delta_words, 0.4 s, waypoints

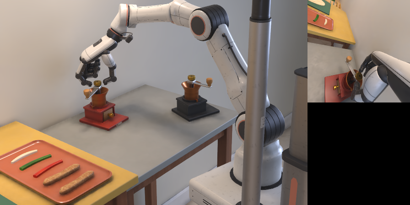R -237 721 1830, 0 100 0, -98 0 -20, 23, tips 24 34 155, 24 96 157, 9 62 105, -14 57 94, -30 56 85. Camera 866, -1 40 92, 100 3 0

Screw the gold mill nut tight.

R right 0 cw 1 close 9t501506500i501495500m500500500r500500500l500500500
